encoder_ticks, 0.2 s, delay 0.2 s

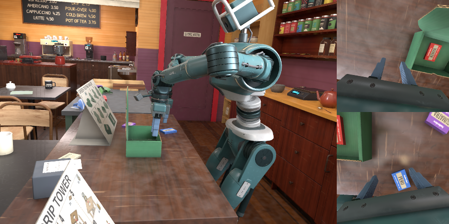R joints 86 56 -111 128 66 -71 59, 358 -206 94, 13 0 -99, 31 -95 4, 86. L joints 99 48 -112 114 84 -71 67, 428 192 148, 9 0 -100, 0 -100 0, 40. Torso joints 439. Base. Camera 513 1148 462, -14 -96 -24, -99 13 6
3029,2687,787,3503,2794,1244,2719,86,3171,2592,774,3348,3003,1238,2813,40,439,0,0,2048

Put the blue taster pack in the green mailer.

3024,2771,746,3549,2827,1236,2580,86,3173,2593,775,3348,3005,1236,2812,40,438,0,0,2048
